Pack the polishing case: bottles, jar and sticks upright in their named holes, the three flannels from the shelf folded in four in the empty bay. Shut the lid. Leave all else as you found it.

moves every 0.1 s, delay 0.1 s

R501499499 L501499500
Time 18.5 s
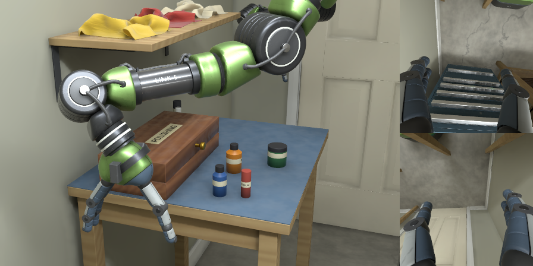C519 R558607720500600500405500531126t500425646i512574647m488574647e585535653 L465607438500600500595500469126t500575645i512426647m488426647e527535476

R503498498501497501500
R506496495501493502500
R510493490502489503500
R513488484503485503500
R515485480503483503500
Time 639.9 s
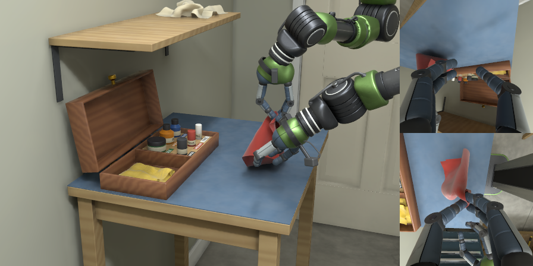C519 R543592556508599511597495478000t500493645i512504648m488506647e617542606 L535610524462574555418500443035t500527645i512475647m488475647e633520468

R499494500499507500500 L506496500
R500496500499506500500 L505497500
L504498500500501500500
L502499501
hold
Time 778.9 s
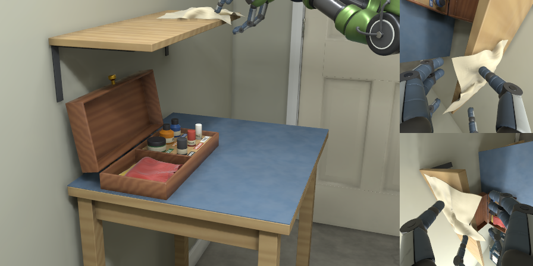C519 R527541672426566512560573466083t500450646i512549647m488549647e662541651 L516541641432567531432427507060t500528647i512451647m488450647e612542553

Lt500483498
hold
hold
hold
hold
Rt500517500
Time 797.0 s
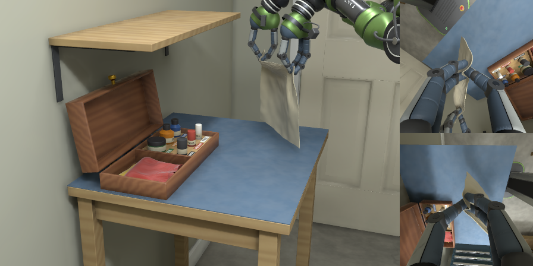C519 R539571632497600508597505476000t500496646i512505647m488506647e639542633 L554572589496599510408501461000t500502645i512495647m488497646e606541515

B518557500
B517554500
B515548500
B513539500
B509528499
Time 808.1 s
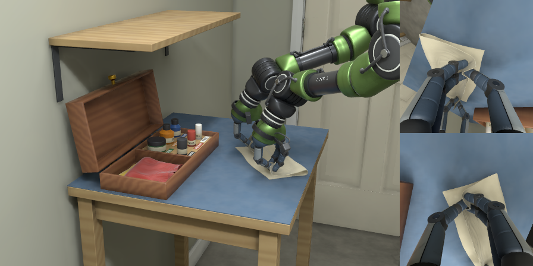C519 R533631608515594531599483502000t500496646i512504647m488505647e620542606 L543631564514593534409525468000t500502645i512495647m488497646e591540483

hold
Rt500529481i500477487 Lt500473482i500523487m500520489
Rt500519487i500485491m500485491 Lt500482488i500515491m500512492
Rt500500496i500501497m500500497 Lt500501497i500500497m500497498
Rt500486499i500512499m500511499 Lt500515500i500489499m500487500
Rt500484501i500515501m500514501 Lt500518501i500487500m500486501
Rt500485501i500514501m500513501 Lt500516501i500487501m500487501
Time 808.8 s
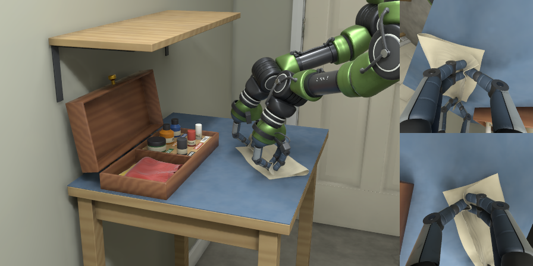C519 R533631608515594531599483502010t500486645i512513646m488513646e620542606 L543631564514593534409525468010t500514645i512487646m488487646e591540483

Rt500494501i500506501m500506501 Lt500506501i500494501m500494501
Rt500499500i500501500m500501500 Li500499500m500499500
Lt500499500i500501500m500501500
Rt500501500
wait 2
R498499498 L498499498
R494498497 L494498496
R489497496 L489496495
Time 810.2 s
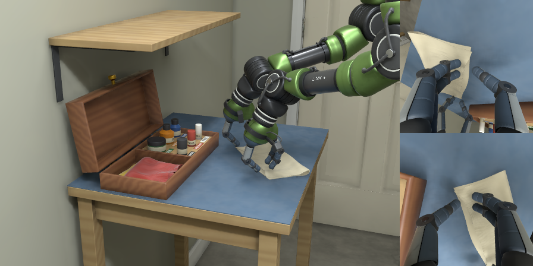C519 R526629606515594530599484502021t500481645i512519647m488518646e613542605 L536630561513593534408524468020t500519645i512482646m488482646e593540484

R485492496495502503500 L489491492500498504500
R488489496494503503500 L492488492501497504500
R493486497493503504500 L497485493503496504500
R497483497493504504500 L500483493503496504500
R500482498492504504500 L502482494504496505500
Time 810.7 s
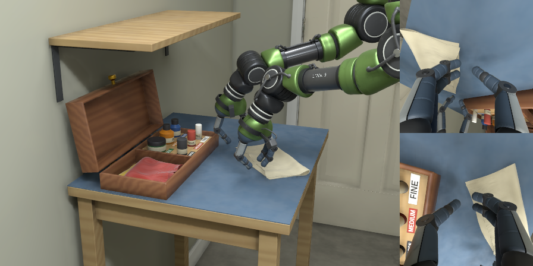C519 R520625604512597521599488499021t500481645i512519647m488518646e613542604 L532625558506593536409520465020t500519645i512482646m488482646e596539481

R502482498492504503500 L502482495504497505500
R502482499493504503500 L503483495504497504500
R502484499494504503500 L502485495504497503500
R501487499494503502500 L502487496503498503500
R501490499495502502500 L502490497502498503500
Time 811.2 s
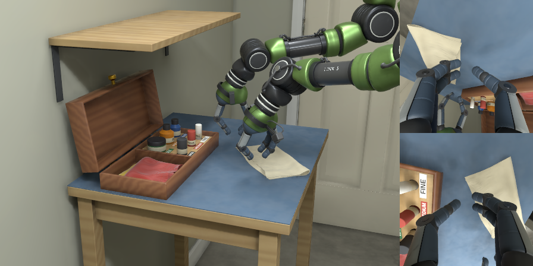C519 R520618603508599510600493494021t500481645i512519647m488518646e617542605 L532618555499591541409516461020t500519645i512482646m488482646e601536476

R501493499
L501497499
hold
hold
hold
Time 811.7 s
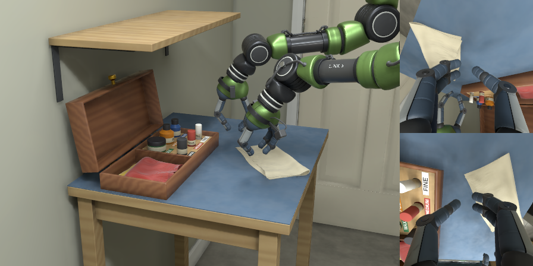C519 R520616602507600506600493493021t500481645i512519647m488518646e618542605 L532616555496591542409515460020t500519645i512482646m488482646e601536474

R507500495501499500500t500496500i500504500m500504500 L501500496502499502500t500507500i500493500m500493500
R513501490501497500500 L502500491505499504500
R521501484502495499500 L503501485508498507500i500494500m500494500
R526501479502493499500 L504501481510497509500
R530502476502492499500 L505500479511497511500
R530502476502492499500 L505500478511497511500
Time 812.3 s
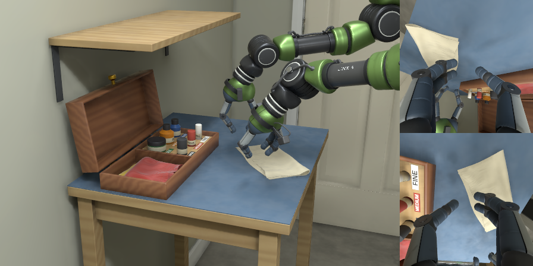C519 R527616597507599509600493499028t500477645i512522647m488522647e625541607 L533616550488586550409511459034t500526645i512475646m488475646e608532468

R530502476502492499500 L504501479511497511500
R530502476502493499500 L504501480511497511500
R529502476502493499500 L504501481511497510500
R530502476502492499500 L504501482510498509500
R529502476502492499500 L503501485508498508500
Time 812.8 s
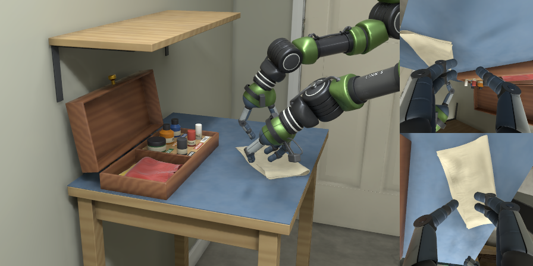C519 R540617586507599514599491510028t500477645i512522647m488522647e632540612 L534616541472573562410503456034t500526645i512475646m488475646e619527466

R530502477502492499500 L503501489506498506500
R530503477502493499500 L503500494504499503500
R530505477502493499500
R529508478502493500500
R529510479503493501500
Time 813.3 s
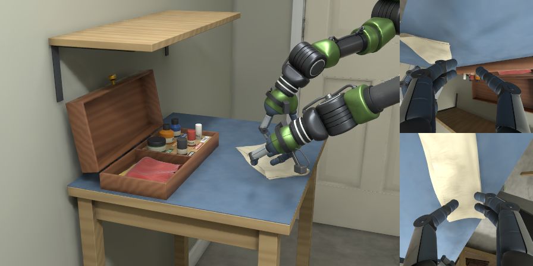C519 R553619576506598518597490521028t500477645i512522647m488522647e634539619 L535616538467567566411501455034t500526645i512475646m488475646e624525469

R530513480504493501500
R528515480504494501500
R524519484503495501500
R518521488
R510521493501498500500
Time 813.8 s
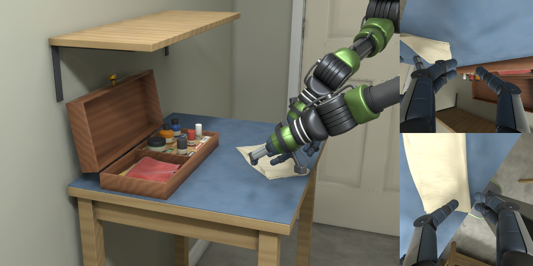C519 R565625568502597524595491530028t500477645i512522647m488522647e630539624 L535616538467567566411501455034t500526645i512475646m488475646e624525469

R505518497500499500500
R501512499
hold
hold
hold
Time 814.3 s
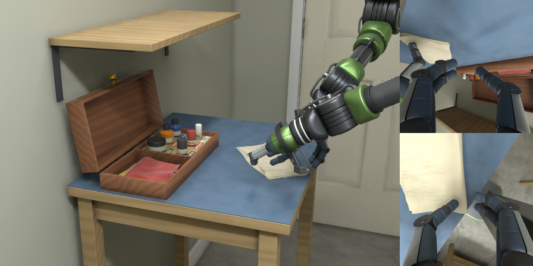C519 R567631567502597524595491531028t500477645i512522647m488522647e628539622 L535616538467567566411501455034t500526645i512475646m488475646e624525469

hold
hold
L500500500
R499500501 L499500500
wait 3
R500500500
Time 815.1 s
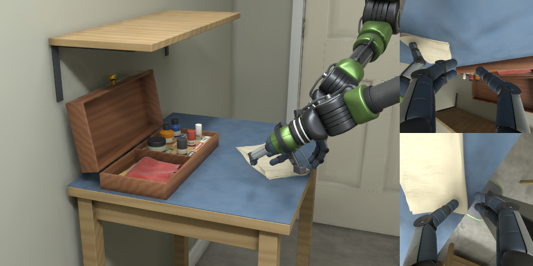C519 R567631567502597524595491531028t500477645i512522647m488522647e628539622 L534616538467567566411501455034t500526645i512475646m488475646e624525470

R500501500
R500502500
R500502500
R500502500
R500503500
hold
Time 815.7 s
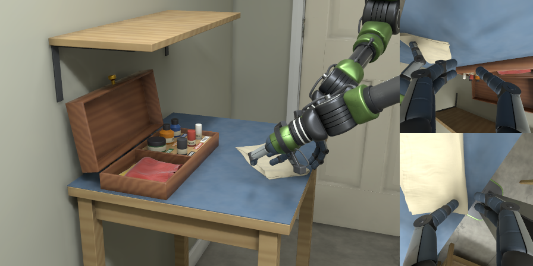C519 R566632567502597524595491531028t500477645i512522647m488522647e628539622 L534616538467567566411501455034t500526645i512475646m488475646e624525470

R500502501
R501502501
hold
R500502500
hold
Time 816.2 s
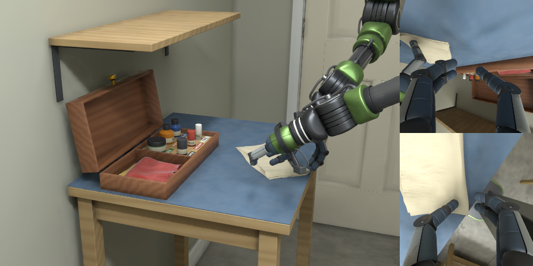C519 R567633567502597524595491531029t500477645i512522647m488522647e628539622 L534616538467567566411501455034t500526645i512475646m488475646e624525470

R500500500
hold
Rt500499501
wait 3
Rt500501500i500499500m500499500
Rt500505500i500495500m500495500
R499500500
Rt500505500i500495500m500495500
R498501500t500506500i500495500m500495500
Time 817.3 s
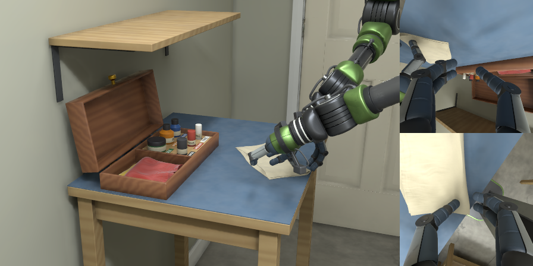C519 R566633567502597524595491531021t500481646i512518647m488518647e628540621 L534616538467567566411501455034t500526645i512475646m488475646e624525470

R498501499t500506500i500495500m500495500
R498500499t500506500i500495500m500495500
R498501499t500506500i500495500m500495500
R498501500t500506500i500495500m500494500
R498501500t500506500i500495500m500494500
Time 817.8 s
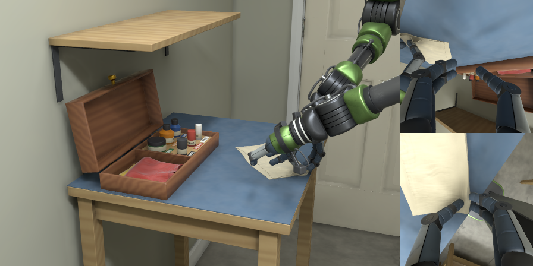C519 R565633567502597524595491531007t500488646i512511647m488514648e627540621 L534616538467567566411501455034t500526645i512475646m488475646e624525470

R498501500t500506500i500495500m500492499
R498502500t500505499i500494500m500496498
Rt500500499i500494500
R498501500i500494499
Rt500503499i500497499m500495499
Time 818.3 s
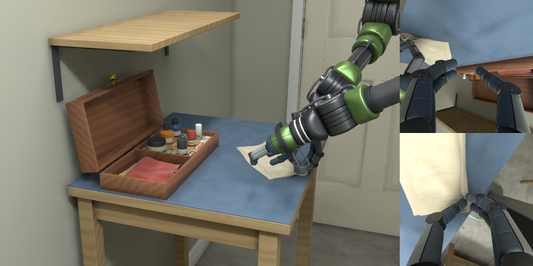C519 R565633567502597524595490531000t500493646i512506648m488513648e627540620 L535616538467567566411501455034t500526645i512475646m488475646e624525470

Rt500514494i500490495m500488496
Rt500523487i500482490m500481491
Rt500528482i500477487m500476488
Rm500477488
hold
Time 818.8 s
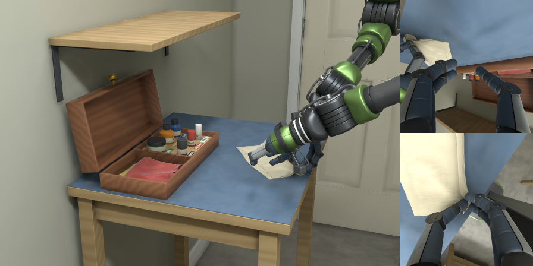C519 R565633566502597524595490531000t500496644i512504646m488509646e627540620 L534616538467567566411501455034t500526645i512475646m488475646e624525470

Rt500524484i500482490
hold
hold
Rm500479490
hold
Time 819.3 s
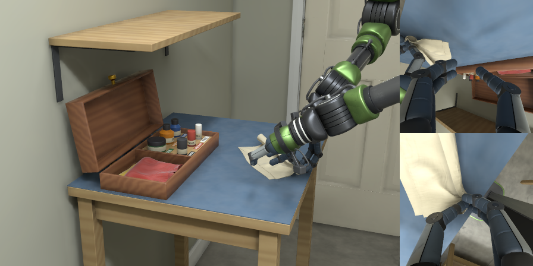C519 R564633566502597524595491531000t500496644i512500645m488509646e627540620 L534616538467567566411501455034t500526645i512475646m488475646e624525470

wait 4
R500499500500500499500
R500498500
R500496500
R500495500
R501493500
R500492500500501500500
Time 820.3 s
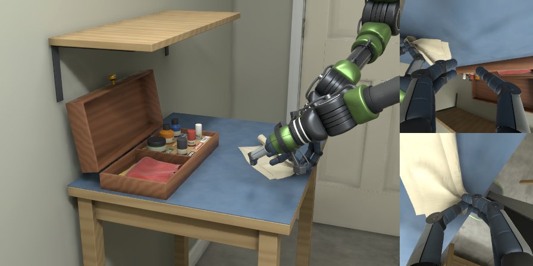C519 R564632566502597524595490531000t500497644i512500645m488509646e628540620 L534616538467567566411501455034t500526645i512475646m488475646e624525470

R499491500
R498490499t500524485
R497487499500501500500
R496484499500502501500
R494482499
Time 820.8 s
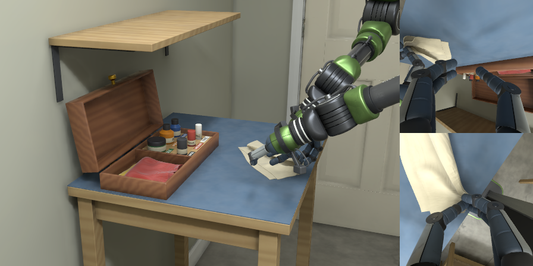C519 R564627566503597524595490529000t500497644i512500645m488509646e628540621 L534616538467567566411501455034t500526645i512475646m488475646e624525470

R493482498500502501500
R492482498500503500500
R492483498500503500500
R492483499500503500500
R491483498499503500500
